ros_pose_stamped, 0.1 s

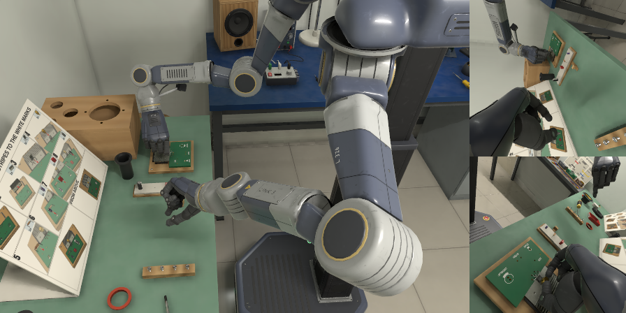R 470 -150 30, 0 0 -100, -23 97 0, 1, tips 17 34 107, 19 56 108, 7 45 64, -10 42 57, -22 41 52. L 417 194 151, 67 13 -73, -18 98 1, 4, tips 15 -33 125, 16 -60 125, 6 -44 74, -10 -40 66, -21 -39 59. Base. Camera 309 741 855, -5 -72 -69, -100 6 1
right_pose: {position: {x: 0.4700, y: -0.1497, z: 0.0304}, orientation: {x: 0.115, y: -0.993, z: 0.001, w: 0.001}}
right_gripper: {position: 0.0012}
right_thumb: {thumb_x: 0.0169, thumb_y: 0.0339, thumb_z: 0.1068}
right_index: {index_x: 0.0193, index_y: 0.0556, index_z: 0.1080}
right_middle: {middle_x: 0.0067, middle_y: 0.0448, middle_z: 0.0641}
right_ring: {ring_x: -0.0103, ring_y: 0.0424, ring_z: 0.0569}
right_little: {little_x: -0.0217, little_y: 0.0411, little_z: 0.0519}
left_pose: {position: {x: 0.4173, y: 0.1938, z: 0.1511}, orientation: {x: -0.082, y: 0.926, z: 0.039, w: 0.367}}
left_gripper: {position: 0.0045}
left_thumb: {thumb_x: 0.0146, thumb_y: -0.0326, thumb_z: 0.1248}
left_index: {index_x: 0.0156, index_y: -0.0604, index_z: 0.1255}
left_middle: {middle_x: 0.0061, middle_y: -0.0438, middle_z: 0.0742}
left_ring: {ring_x: -0.0099, ring_y: -0.0401, ring_z: 0.0659}
left_little: {little_x: -0.0214, little_y: -0.0390, little_z: 0.0594}
base: {forward: 0.0000, left: 0.0000, turn_left: 0.000}

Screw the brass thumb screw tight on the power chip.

right_pose: {position: {x: 0.4708, y: -0.1511, z: 0.0289}, orientation: {x: -0.129, y: -0.992, z: 0.002, w: -0.002}}
right_gripper: {position: 0.0002}
right_thumb: {thumb_x: 0.0189, thumb_y: 0.0410, thumb_z: 0.1028}
right_index: {index_x: 0.0203, index_y: 0.0486, index_z: 0.1040}
right_middle: {middle_x: 0.0067, middle_y: 0.0448, middle_z: 0.0635}
right_ring: {ring_x: -0.0103, ring_y: 0.0435, ring_z: 0.0559}
right_little: {little_x: -0.0217, little_y: 0.0421, little_z: 0.0509}
left_pose: {position: {x: 0.4175, y: 0.1940, z: 0.1510}, orientation: {x: -0.082, y: 0.926, z: 0.038, w: 0.368}}
left_gripper: {position: 0.0043}
left_thumb: {thumb_x: 0.0146, thumb_y: -0.0321, thumb_z: 0.1242}
left_index: {index_x: 0.0151, index_y: -0.0607, index_z: 0.1257}
left_middle: {middle_x: 0.0061, middle_y: -0.0436, middle_z: 0.0734}
left_ring: {ring_x: -0.0100, ring_y: -0.0402, ring_z: 0.0657}
left_little: {little_x: -0.0210, little_y: -0.0389, little_z: 0.0588}
base: {forward: -0.0001, left: 0.0000, turn_left: 0.000}
